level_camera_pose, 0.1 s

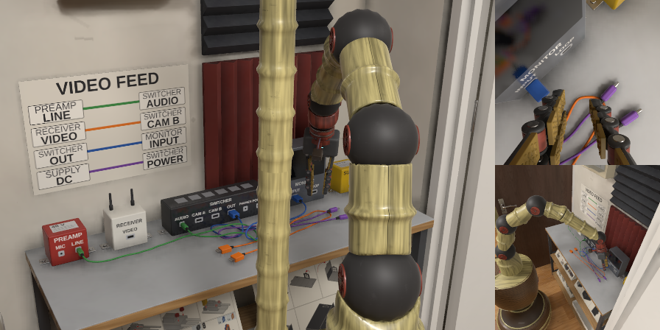R 198 634 1501, 2 96 28, 98 3 -18, 28. Camera 1498, 0 36 93, 100 0 0
R550659625502596528598503482028

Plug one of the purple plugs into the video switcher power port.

R553659625508597521589503455028
